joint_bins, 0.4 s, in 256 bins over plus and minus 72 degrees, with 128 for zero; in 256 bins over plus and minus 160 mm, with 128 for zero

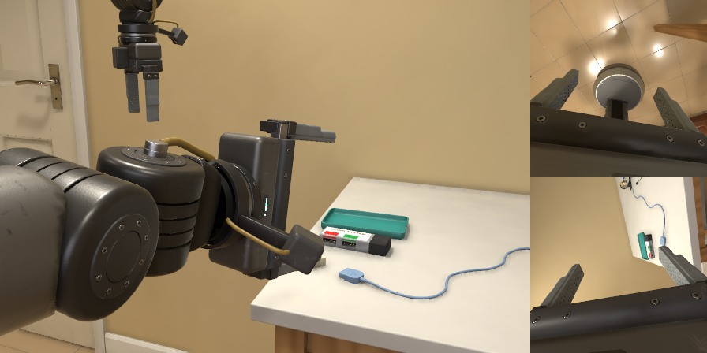R joints 19 85 -29 125 -4 -18 -9, 564 -399 222, 92 35 -19, -17 -10 -98, 110. L joints 124 13 -112 89 -77 34 163, 545 129 242, 0 0 -100, 0 -100 0, 110. Torso joints 653. Camera 283 -799 377, 47 84 -27, 87 -49 1

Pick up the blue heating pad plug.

152 101 95 132 157 92 74 255 128 128 128 128 128 128 128 255 129
